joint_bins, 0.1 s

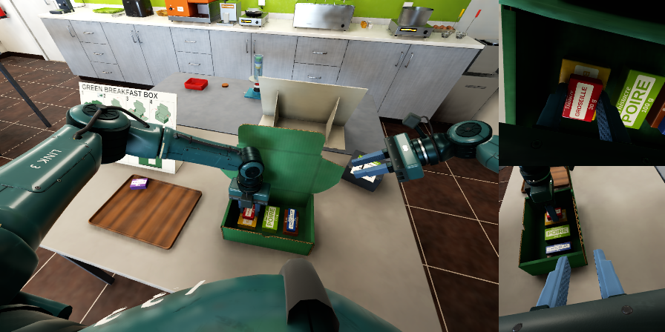R joints 73 51 -82 77 133 -63 -82, 535 -182 217, 4 80 -60, 100 -1 5, 30. L joints 80 22 -112 86 82 -64 67, 460 91 45, 0 0 -100, -1 -100 0, 35. Torso joints 490. Base. Head 12 45. Camera 109 17 600, 69 15 -71, 21 -98 0

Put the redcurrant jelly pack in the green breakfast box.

128 128 128 128 128 128 128 70 127 128 128 127 128 129 127 116 128 128 128 128 128 128
